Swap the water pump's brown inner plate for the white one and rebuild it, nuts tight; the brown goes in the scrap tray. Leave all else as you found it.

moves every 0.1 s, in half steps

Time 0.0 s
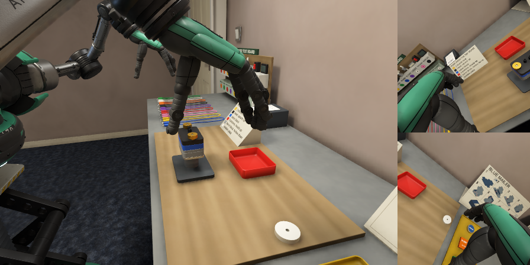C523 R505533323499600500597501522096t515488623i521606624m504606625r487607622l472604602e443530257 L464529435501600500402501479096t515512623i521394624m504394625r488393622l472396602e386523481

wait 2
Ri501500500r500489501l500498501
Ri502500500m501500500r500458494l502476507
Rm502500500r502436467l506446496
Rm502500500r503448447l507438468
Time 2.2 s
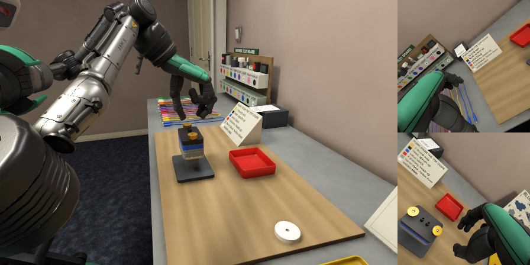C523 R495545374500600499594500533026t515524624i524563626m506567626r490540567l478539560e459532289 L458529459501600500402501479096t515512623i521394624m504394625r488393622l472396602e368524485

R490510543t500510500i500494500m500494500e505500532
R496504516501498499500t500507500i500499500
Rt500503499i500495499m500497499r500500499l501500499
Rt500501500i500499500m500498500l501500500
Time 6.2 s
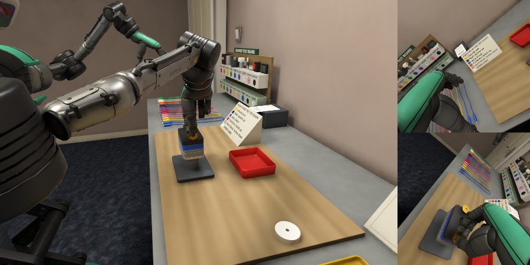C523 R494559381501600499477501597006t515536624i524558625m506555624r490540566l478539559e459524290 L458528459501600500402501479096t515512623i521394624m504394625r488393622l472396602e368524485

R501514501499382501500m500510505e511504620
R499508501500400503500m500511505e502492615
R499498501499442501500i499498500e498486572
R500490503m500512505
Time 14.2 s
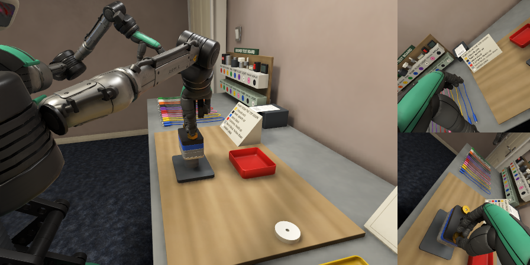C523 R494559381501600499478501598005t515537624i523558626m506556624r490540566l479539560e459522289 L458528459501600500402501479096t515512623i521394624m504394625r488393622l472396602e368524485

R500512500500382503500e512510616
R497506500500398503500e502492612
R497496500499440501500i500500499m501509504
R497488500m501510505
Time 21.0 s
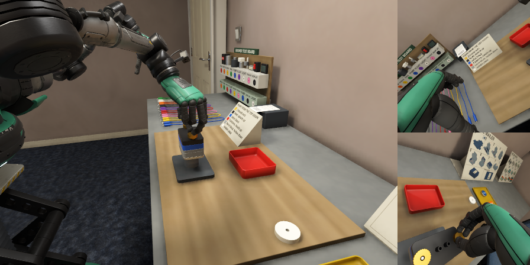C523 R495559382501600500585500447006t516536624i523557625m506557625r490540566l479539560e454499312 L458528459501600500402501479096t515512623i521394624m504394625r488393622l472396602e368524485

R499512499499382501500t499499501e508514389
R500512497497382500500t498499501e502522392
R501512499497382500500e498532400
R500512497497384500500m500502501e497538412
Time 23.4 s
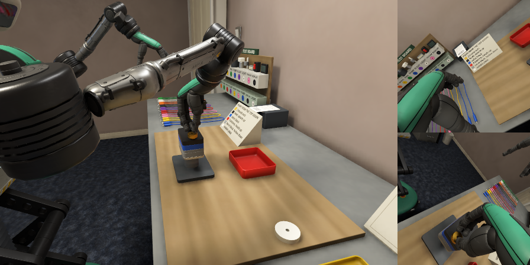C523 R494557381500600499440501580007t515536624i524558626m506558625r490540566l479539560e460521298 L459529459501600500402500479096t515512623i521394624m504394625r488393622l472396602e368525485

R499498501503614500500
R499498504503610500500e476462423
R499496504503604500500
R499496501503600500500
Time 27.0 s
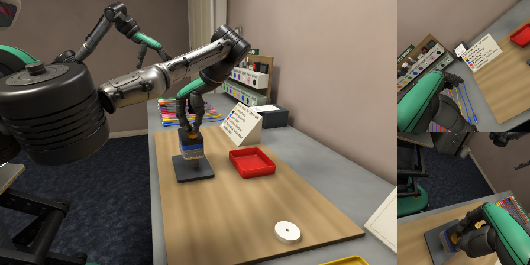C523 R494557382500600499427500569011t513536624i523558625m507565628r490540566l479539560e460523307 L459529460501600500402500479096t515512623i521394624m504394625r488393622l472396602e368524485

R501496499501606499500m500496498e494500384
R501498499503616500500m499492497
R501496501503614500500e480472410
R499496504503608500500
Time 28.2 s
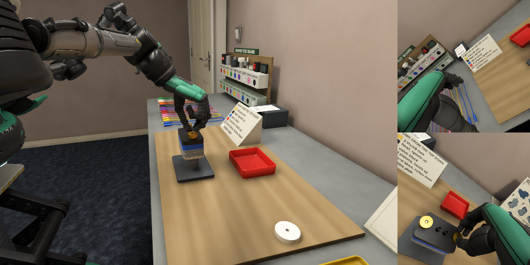C523 R494557382500600501600500505007t515536625i523558625m506557625r490540566l479539560e456504295 L458529459501600500402501479096t515512623i521394624m504394625r488393622l472396602e368524485

R500502500499616501500e493476612
R500500500499616501500
R499504499499606501500
R499514499500566503500
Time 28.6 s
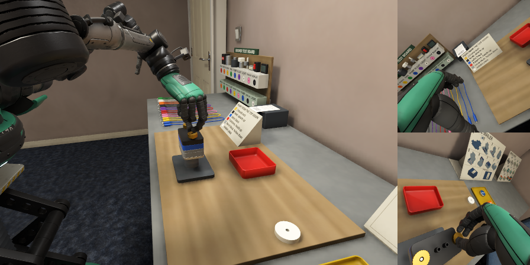C523 R495557382501600500579500438007t515536625i523558625m506557625r490540566l479539560e455502316 L458529459501600500402501479096t515512623i521394624m504394625r488393622l472396602e368524485

R500522497499514501500
R500514497500454500500e506492459
R499510499500408500500e506484423
R499510499499388501500m501503502e511502398
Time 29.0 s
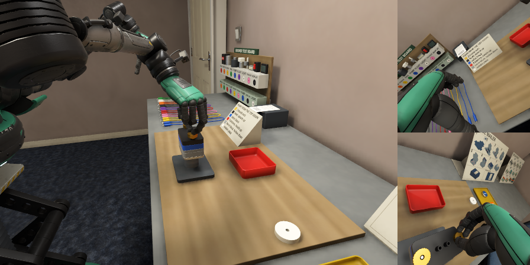C523 R495559382501600501586500449006t516536625i523558625m506556624r490540566l479539560e456502311 L458529459501600500402501479096t515512623i521394624m504394625r488393622l472396602e368524485

R500510497497382500500t498500499e507516391
R501510499497382500500e500522392
R500510497497382500500m500504502
R500510497499384501500m500505503
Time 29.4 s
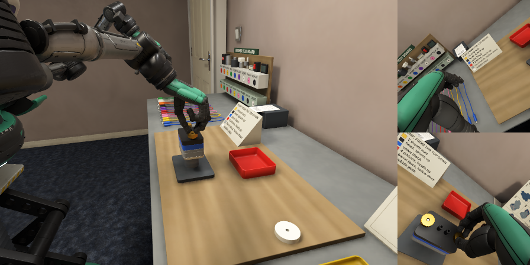C523 R494559382500600500596500529006t516535624i523558625m506555624r490540566l479539560e456505290 L458529459501600500402501479096t515512623i521394624m504394625r488393622l472396602e368525485

R500510497500388500500
R503510497500392500500t497501500m500506503e497542456
R503510497500396500500m500507504e502540480
R503510497500398500500e508548500
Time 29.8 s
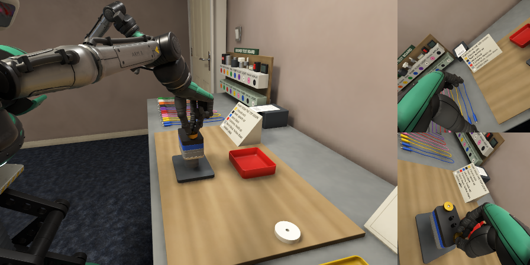C523 R494559382500600499556501583006t516535624i523558625m506555624r490540566l479539560e456513281 L458528459501600500402501479096t515512623i521394624m504394625r488393622l472396602e368524485

R504510498500398500500m501508504e516566524
R504510498500394500500t497500500m501508504
R503510500500388500500
R500510500499384501500t498500500m501509504
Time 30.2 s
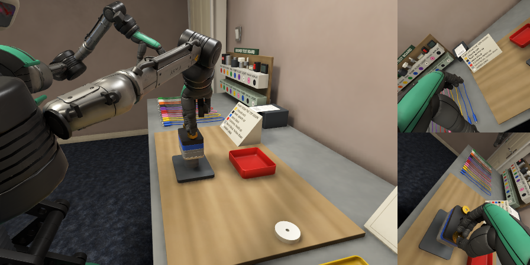C523 R494558381501600499476501597006t514536624i523558625m506555624r490540566l479539560e459524290 L458529459501600500402501479096t515512623i521394624m504394625r488393622l472396602e368525485

R499510501500382503500m501510505e511502620
R497506500500402503500t500500501i501499501e502486609
R497494500501446501500m501511505
R497488500500482500500t501500500m501512505
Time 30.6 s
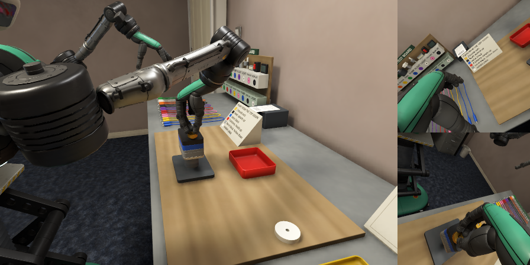C523 R494557381500600500423500563007t513536625i524558626m507558626r490540566l479539560e460522309 L459529459501600500402501479096t515512623i521394624m504394625r488393622l472396602e368524485

R499490499t502500500
Rm500498499
Ri499500499m499493497
Rm499492497
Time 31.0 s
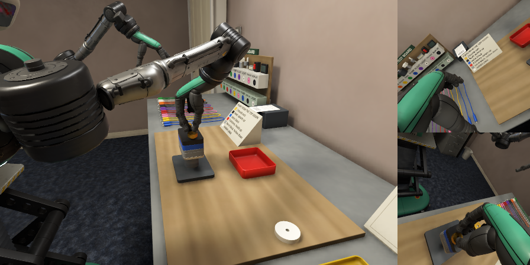C523 R494556381500600500422500562009t515536625i524557626m507563628r490540566l479539560e460522309 L458529459501600500402501479096t515512623i521394624m504394625r488393622l472396602e368524485

R500500500500520500500
R501500501500564500500i500501500m500498499
R503498500500600500500e495500388
R501496499503614500500
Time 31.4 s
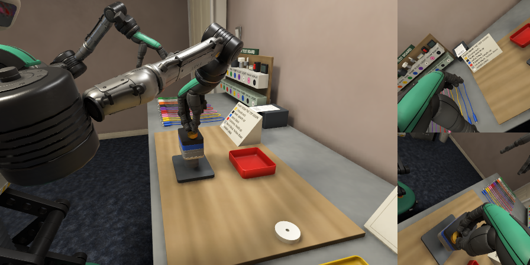C523 R494557382500600499443501582007t515536625i523558625m506558626r490540566l479539560e460522297 L458529459501600500402501479096t515512623i521394624m504394625r488393622l472396602e368524485

R499496499503614500500
R499498501503608500500e479466428
R499498504503602500500
R499498504503600500500
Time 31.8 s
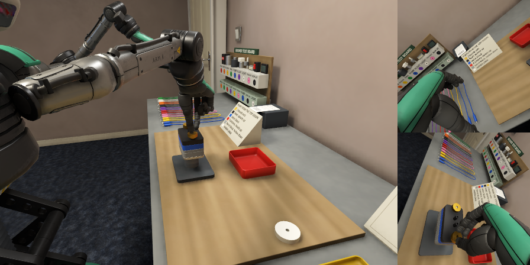C523 R494557381500600499519501598007t515536625i523558625m506558625r490540566l479539560e456516282 L458529459501600500402501479096t515512623i521394624m504394625r488393622l472396602e368525485

R500498503503600500500e489450498
R501498501501604499500
R500498503501608499500
R500500503500612500500e502454568
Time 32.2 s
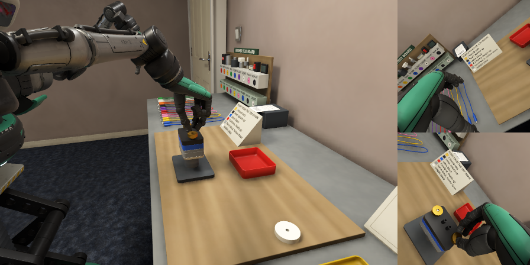C523 R494557382500600500585500552007t515536625i523558625m506558625r490540566l479539560e455506285 L458529459501600500402501479096t515512623i521394624m504394625r488393622l472396602e368524485

R501500501501614501500
R501500499500616500500
R500500500500618500500e499482609
R499500499499618501500
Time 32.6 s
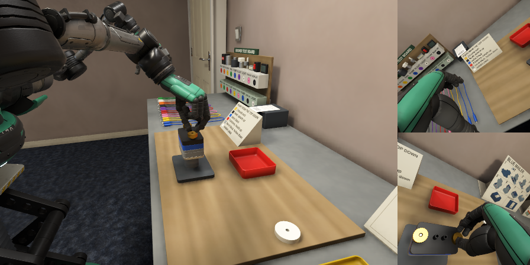C523 R495557382500600501596500473007t515536625i523558625m506558625r490540566l479539560e456501304 L458529459501600500402501479096t515512623i521394624m504394625r488393622l472396602e368524485

R499500499499616501500
R497512497499584501500
R499522499
R500520497499476501500e504498481
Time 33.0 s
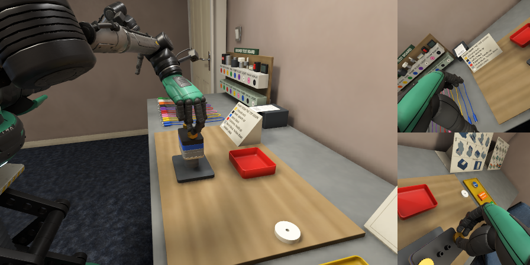C523 R495558381501600500566500425007t515536625i523558625m506558625r490540566l479539560e455503318 L458529459501600500402501479096t515512623i521394624m504394625r488393622l472396602e368524485

R499512499499422501500e507488438
R500512500499392501500t500501499e506488404
R500510500499384501500
R500510500497382500500m500502502
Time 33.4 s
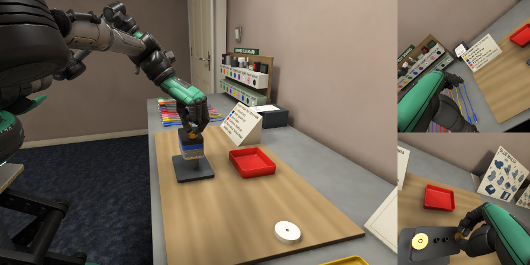C523 R495558382500600501598500480008t516534625i523558625m506556624r490540566l479539560e456501302 L458529459501600500402501479096t515512623i521394624m504394625r488393622l472396602e368524485

R499510499497382500500t499502499e495524397
R499510499497384500500t499503499e494534410
R500510497499386501500m500504502e495540427
R500510497499390501500t498503499e497544445
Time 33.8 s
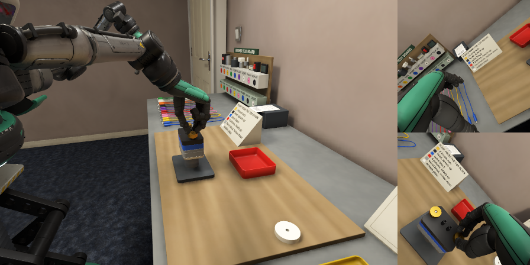C523 R494558382500600499581501558008t516534624i523558625m506556624r490540566l479539560e455507284 L458529459501600500402501479096t515512623i521394624m504394625r488393622l472396602e368524485

R500510497500396500500t498504499m500504503e502544469
R503510497500400500500t497504499e508554488
R503510497500400500500m501504503e516570512
R503510497500398500500m501505503e519566535
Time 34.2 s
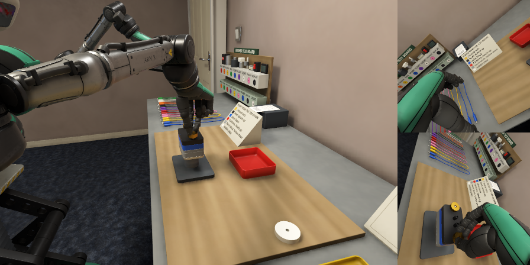C523 R494558382500600499522501597007t515535624i523558625m506556624r490540566l479539560e456517282 L458528459501600500402501479096t515512623i521394624m504394625r488393622l472396602e368524485

R501510499499392501500
R500510500499386501500t499502500m501507504
R499510499499384501500
R497510497500388503500t500501501i500499500m501508504
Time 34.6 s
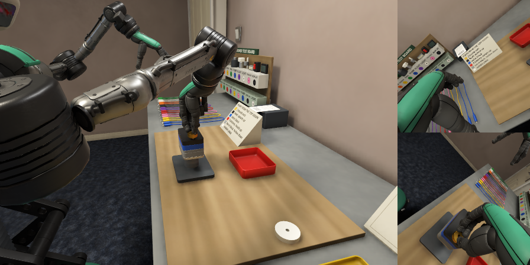C523 R494558381501600500447501585004t513538624i524559625m506556624r490540566l479539560e460524298 L458529459501600500402501479096t515512623i521394624m504394625r488393622l472396602e368524485

R496500499500422503500t501499501e498490589
R496490499499470501500i500499500m500509504
R499488499500534500500t502499500
R500492500500584500500e498502402
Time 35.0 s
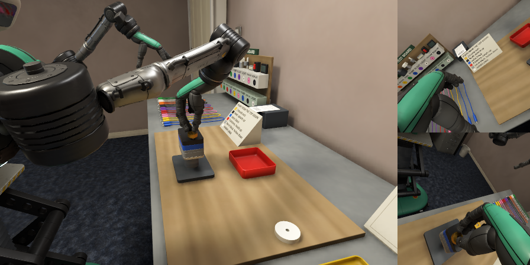C523 R494557382500600499429501571009t514537625i524558625m507563628r490540566l479539560e460523306 L458529459501600500402501479096t515512623i521394624m504394625r488393622l472396602e368524485

R501496499503610500500m500496498e492496383
R500496500503614500500m500494497
R499496501503612500500
R497498503503608500500e480460440
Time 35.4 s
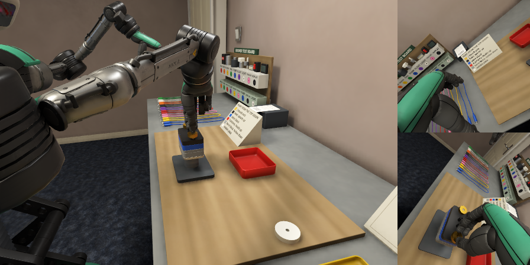C523 R494556381500600499491501600007t515536625i524558625m506559626r490540566l479539560e458520285 L458529459501600500402501479096t515512623i521394624m504394625r488393622l472396602e368524485

R500496503504604498500
R500498503503602500500
R500500503503602500500
R500498503503606500500e498448537
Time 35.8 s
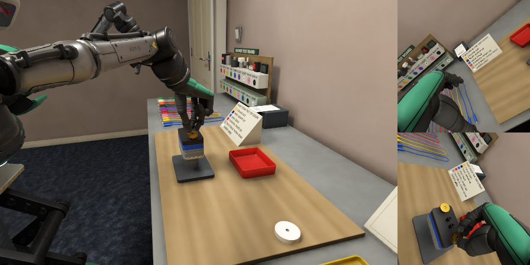C523 R494557382500600500568500573007t515536625i524558625m506558625r490540566l479539560e455511281 L458529459501600500402501479096t515512623i521394624m504394625r488393622l472396602e368524485

R501498501501610501500
R501498501500614500500
R500500500500616500500e506472596
R500500500500618500500e498468608
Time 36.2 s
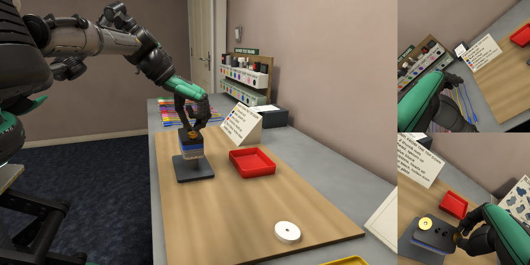C523 R495557382500600501600500502007t515536625i524558625m506558625r490540566l479539560e456503296 L458529459501600500402501479096t515512623i521394624m504394625r488393622l472396602e368525485

R500500500499618501500
R499500499499616501500e491496612
R497508497499600501500
R499516499499558501500
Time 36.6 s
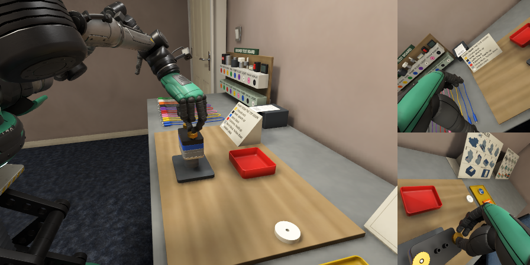C523 R495557381501600501576500435007t515536625i524558625m506558625r490540566l479539560e455501317 L458529459501600500402501479096t515512623i521394624m504394625r488393622l472396602e368525485

R499520499499502501500
R500514497499442501500
R500514497499402501500e509492412
R500510500499386501500e510506394
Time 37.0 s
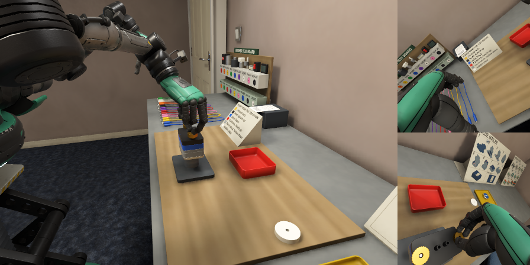C523 R495558381501600500583499444006t516536625i524558625m506556624r490540566l479539560e456501310 L458529459501600500402501479096t515512623i521394624m504394625r488393622l472396602e368525485

R500510500499382501500e507520391
R500510500497382500500m500503502e500526395
R501510499497382500500t498500499e494528404
R500510497499384499500m500504502e493538417
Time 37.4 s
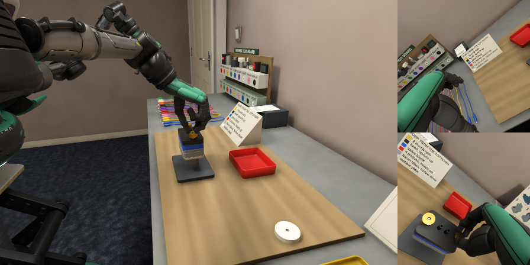C523 R494558382500600500594500533006t516535625i524558625m506556624r490540566l479539560e456505289 L458529459501600500402501479096t515512623i521394624m504394625r488393622l472396602e368525485

R500510497500388500500e495544435
R503510497500396500500t497501500m501505503e500546462
R503510497500400500500e505546483
R503510497500400500500m501506504e513554507
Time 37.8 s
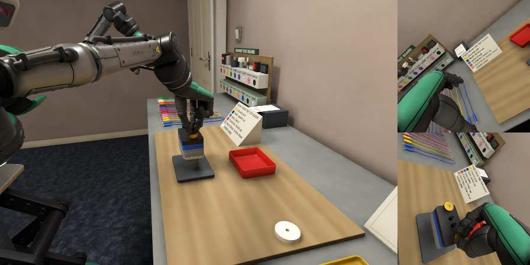C523 R494558382500600499546501589006t515536624i524558625m506555624r490540566l479539560e455513281 L458528459501600500402501479096t515512623i521394624m504394625r488393622l472396602e368524485

R503510497500398500500e518568525
R501510499499394501500t498500500m500507504
R501512499499388501500m500508504
R500512500500384503500m500509504
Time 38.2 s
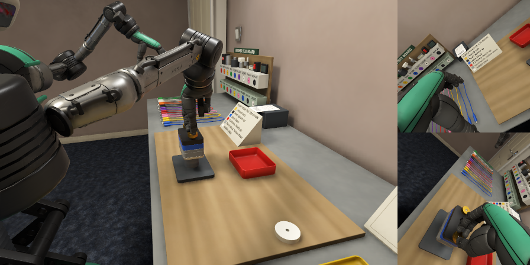C523 R494558381501600499473501596005t514537624i524558625m506555624r490540566l479539560e459523290 L458529459501600500402501479096t515512623i521394624m504394625r488393622l472396602e368525485

R499512499500382503500e511502620
R497502500500406503500m501510504e500484605
R497486500499450501500m501511505
R497480500t501499500
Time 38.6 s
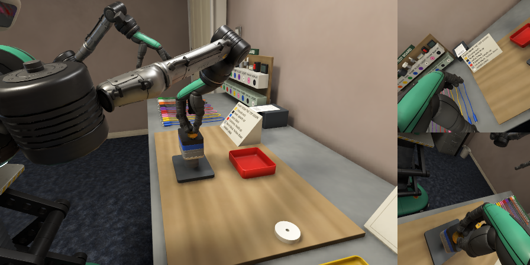C523 R494557381500600500422500563008t513536624i524558625m506562627r490540566l479539560e460522309 L459529459501600500402501479096t515512623i521394624m504394625r488393622l472396602e368525485

R499486499t502499500m500502500
Rm500495497
Rm500493497
hold
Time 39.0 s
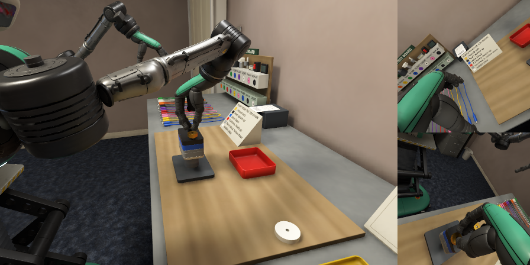C523 R494555381500600500422500562009t515536624i524558625m507561626r490540566l479539560e460521310 L458529459501600500402501479096t515512623i521394624m504394625r488393622l472396602e368525485

R500500500500522500500t500494500i500507500m500504499
R501498501501562499500t500488500i500512500m500511500
R501498499501590499500t500484500i500516500m500516500e497502395
R500498497503600500500
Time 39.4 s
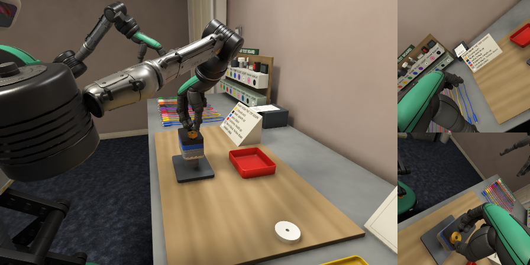C523 R494555381501600499449501586028t515526624i524568625m507569626r490540566l479539560e460522298 L458529459501600500402501479096t515512623i521394624m504394625r488393622l472396602e368524485

R500498500503602500500e483480407
R499498504503604500500
R499498504503604500500
R499498501503602500500
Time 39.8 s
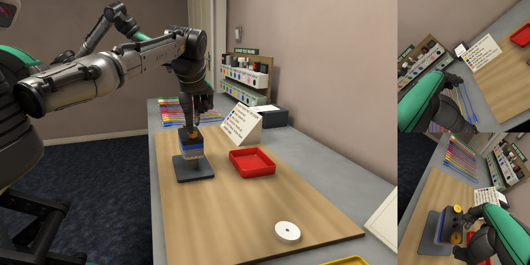C523 R494555382500600499512501599041t515519624i524575625m507575625r490540566l479539560e457516282 L458529459501600500402500479096t515512623i521394624m504394625r488393622l472396602e368525485

R499498501503602500500e486448489
R500498503503602500500
R500498503503602500500e495448534
R500500503501602501500
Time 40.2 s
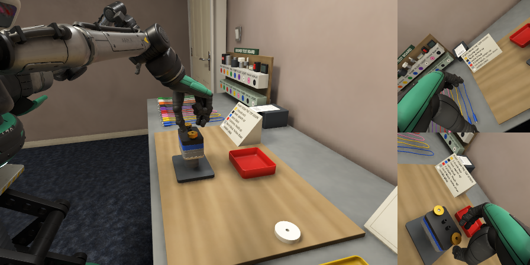C523 R494556382500600500581500559041t515519624i524575625m507575625r490540566l479539560e454506284 L458529459501600500402501479096t515512623i521394624m504394625r488393622l472396602e368525485

R500500500500604500500
R500502500500604500500e503468585
R503506500500582500500
R500516500499542501500
